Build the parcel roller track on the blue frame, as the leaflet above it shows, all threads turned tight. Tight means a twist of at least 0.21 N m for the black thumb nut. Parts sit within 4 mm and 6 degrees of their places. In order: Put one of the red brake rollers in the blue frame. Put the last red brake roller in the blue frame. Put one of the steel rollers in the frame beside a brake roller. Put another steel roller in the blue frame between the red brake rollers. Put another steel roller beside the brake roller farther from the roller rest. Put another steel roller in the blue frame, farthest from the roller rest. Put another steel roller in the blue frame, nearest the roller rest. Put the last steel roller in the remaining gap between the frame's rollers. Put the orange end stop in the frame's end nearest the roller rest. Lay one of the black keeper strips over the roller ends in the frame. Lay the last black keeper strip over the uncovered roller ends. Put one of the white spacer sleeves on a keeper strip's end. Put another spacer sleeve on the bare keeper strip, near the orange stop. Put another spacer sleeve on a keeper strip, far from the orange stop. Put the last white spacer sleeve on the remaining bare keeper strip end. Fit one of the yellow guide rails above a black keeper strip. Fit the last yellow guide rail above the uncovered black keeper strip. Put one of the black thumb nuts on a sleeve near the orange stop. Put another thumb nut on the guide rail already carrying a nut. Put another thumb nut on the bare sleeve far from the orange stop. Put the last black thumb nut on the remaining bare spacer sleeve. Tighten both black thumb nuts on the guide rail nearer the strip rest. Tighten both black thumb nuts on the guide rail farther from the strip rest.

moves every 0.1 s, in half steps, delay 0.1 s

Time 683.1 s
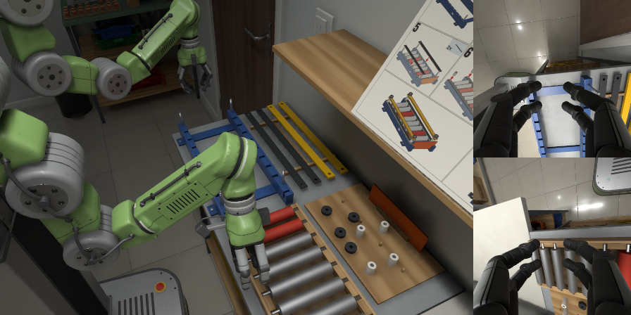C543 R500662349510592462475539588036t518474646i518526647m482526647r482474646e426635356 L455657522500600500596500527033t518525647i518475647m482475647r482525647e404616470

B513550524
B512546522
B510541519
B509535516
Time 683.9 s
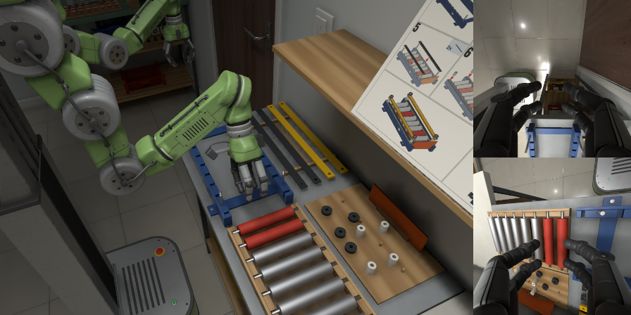C543 R502662397515592463465540585036t518474646i518526647m482526647r482474646e427635393 L438657564500600500593500538033t518525647i518475647m482475647r482525647e394616504

hold
hold
hold
hold
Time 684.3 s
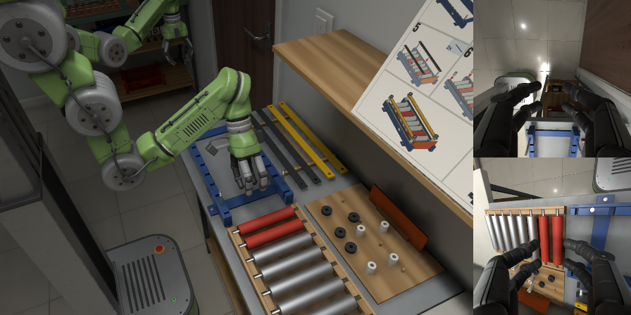C543 R502662398515592464465539585036t518474646i518526647m482526647r482474646e427635394 L437656565500600500592500538033t518525647i518475647m482475647r482525647e394616505

hold
R502518498
R507542493
R513568489
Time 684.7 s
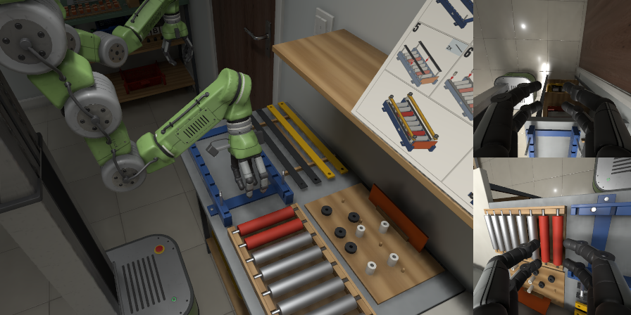C543 R502665398514592463465539585036t518474646i518526647m482526647r482474646e427636393 L437657565500600500592500538033t518525647i518475647m482475647r482525647e394616505

R517584486
R515576487
R511552491
R504526496
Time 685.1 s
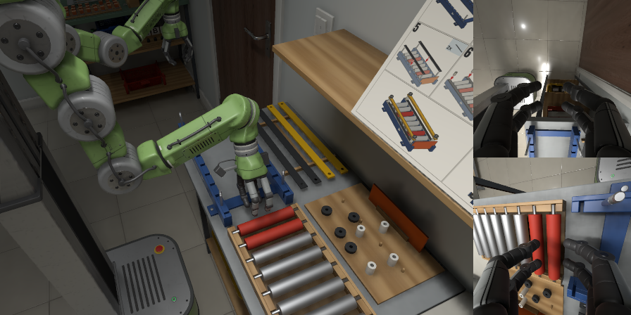C543 R506681396514592463465539585036t518474646i518526647m482526647r482474646e425636392 L437657565500600500592500538033t518525647i518475647m482475647r482525647e394616505

R500508498
hold
hold
hold
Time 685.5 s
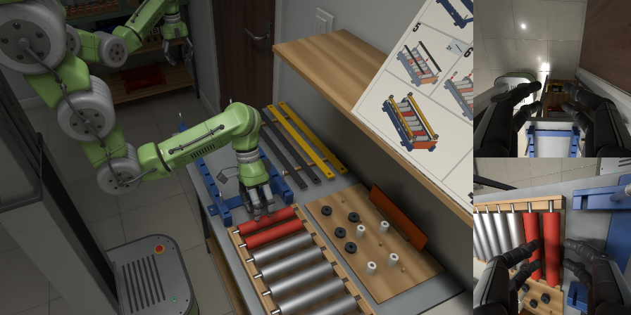C543 R506683395515592464465539585036t518474646i518526647m482526647r482474646e425636392 L437657565500600500592500538033t518525647i518475647m482475647r482525647e394616505

R500506496e504516502
R501514494
R503522490500502500500
R505528487502502498500
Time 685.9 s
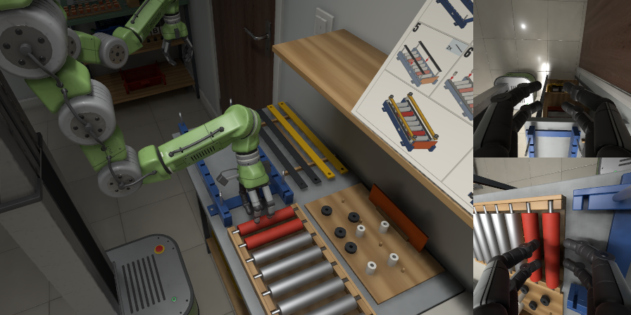C543 R507685395515592464465539585036t518474646i518526647m482526647r482474646e425638392 L438657565500600500592500538033t518525647i518475647m482475647r482525647e394617505

R503528488
R501520490
hold
R498502498
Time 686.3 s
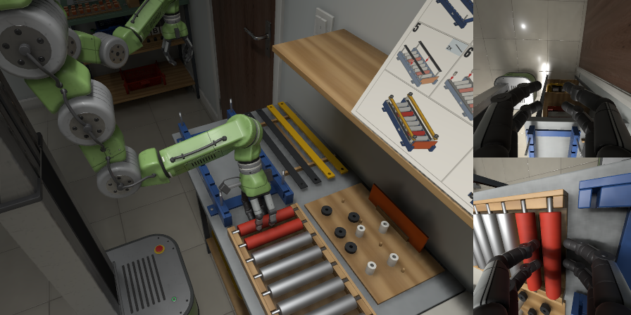C543 R508690393515592464466539586036t518474646i518526647m482526647r482474646e425638391 L437657565500600500592500538033t518525647i518475647m482475647r482525647e394617505

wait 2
Rt500503500i500497500m500497500r500502500
Rt500508500i500495500m500495500r500505500
Rt500505500i500495500m500495500
Rt500499500i500495500m500495500r500505500
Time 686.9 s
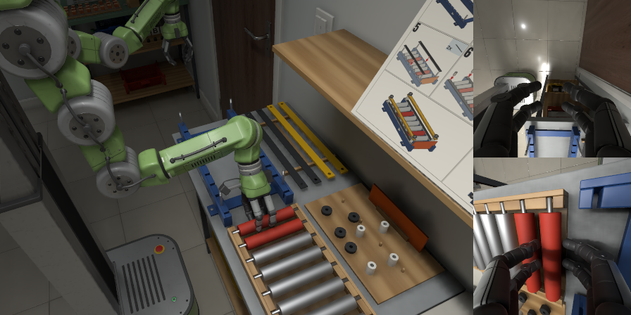C543 R508691393515592464466539586029t518478647i518523647m482523647r482477646e425638391 L437657565500600500592500538033t518525647i518475647m482475647r482525647e394617505

Rt500505498i500494498m500493498r500506498
Rt500516495i500480493m500480493r500519493
Rt500525490i500469485m500469485r500531485
Rt500526489i500466483m500466483r500534483
hold
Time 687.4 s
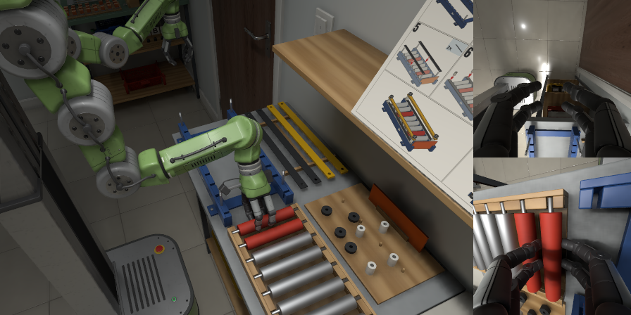C543 R507691393515592464466539586025t518480646i518521646m482521646r482480646e425638391 L437657565500600500592500538033t518525647i518475647m482475647r482525647e394617505

Ri500466483m500466483
R498498498500500500500
R498490498
R498478500
R495454509
R490432517
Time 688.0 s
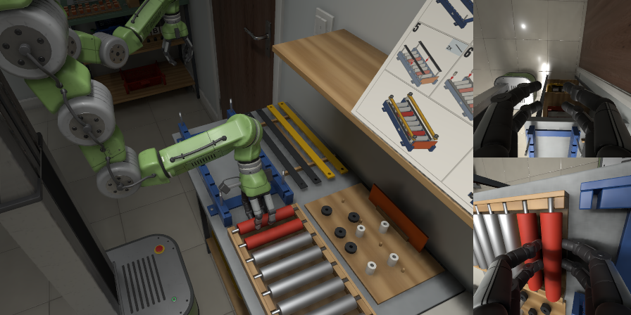C543 R507687393515592464466539586025t518480646i518521646m482521646r482480646e425638392 L438657565500600500592500538033t518525647i518475647m482475647r482525647e394617505

R486420525
R485418532
R480430546
R477452556
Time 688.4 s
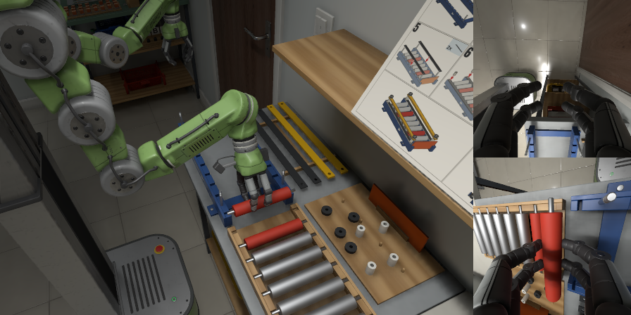C543 R504671399515592464466539586025t518480646i518521646m482521646r482480646e427638394 L437657565500600500592500538033t518525647i518475647m482475647r482525647e394617505

R477476556
R479492552
R478500548
R477508552
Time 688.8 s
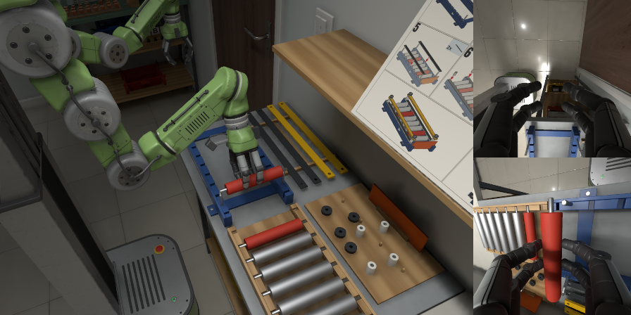C543 R499667411515592464466539585025t518480646i518521646m482521646r482480646e428636397 L438657565500600500592500538033t518525647i518475647m482475647r482525647e394617505

R474526561e499510516
R472540565e502510520
R474548563e499496516
R479544552
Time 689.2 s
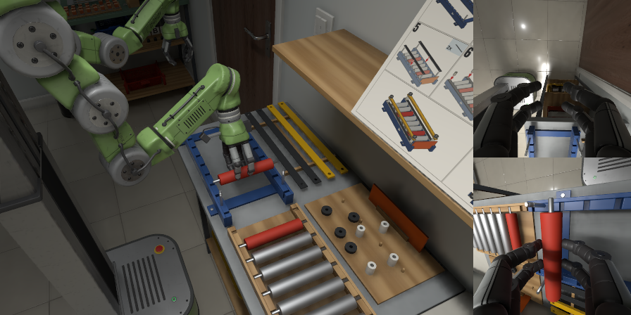C543 R494674425515592463466540585025t518480646i518521646m482521646r482480646e427636400 L437657565500600500592500538033t518525647i518475647m482475647r482525647e394617505

R483532534
R490520517
R497506506502500500500
hold
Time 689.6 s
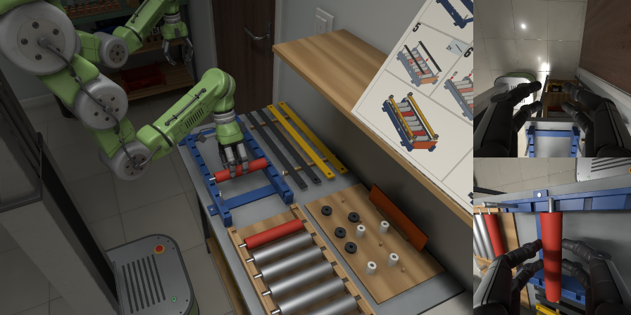C543 R491680432515592463466539585025t518480646i518521646m482521646r482480646e427635402 L437657565500600500592500538033t518525647i518475647m482475647r482525647e394617505

hold
hold
hold
R498498496
hold
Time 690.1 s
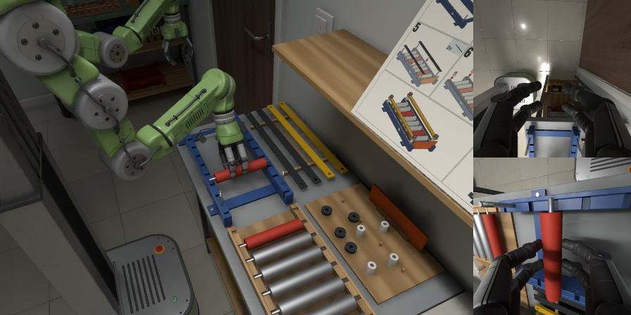C543 R491680432515592464466539586025t518480646i518521646m482521646r482480646e427636402 L437657565500600500592500538033t518525647i518475647m482475647r482525647e394617505

hold
hold
R500502498
R500508498
R500518498
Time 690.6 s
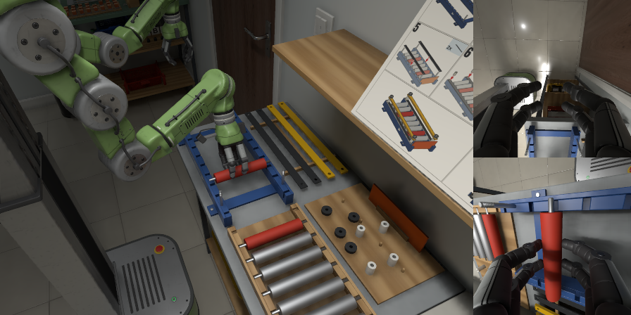C543 R491681432515592464466539586025t518480646i518521646m482521646r482480646e427636401 L437657565500600500592500538033t518525647i518475647m482475647r482525647e394617505

R500524496
R500520496
R500516498
hold
